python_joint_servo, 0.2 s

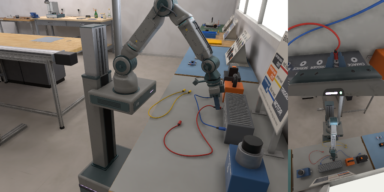R joints -6 30 -7 112 14 22 -19, 592 10 58, 29 3 -96, -13 99 -1, 13. Torso joints 505. Base. Camera 660 -1007 566, -39 81 -43, 90 43 0
arm.servo_j([-0.112, 0.532, -0.129, 1.953, 0.243, 0.381, -0.330])
arm.gripper.move(0.013)
torso.move(0.505)
base.move(0.000, 0.000, 0.000)

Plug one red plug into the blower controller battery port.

arm.servo_j([-0.113, 0.545, -0.131, 1.927, 0.242, 0.392, -0.326])
arm.gripper.move(0.000)
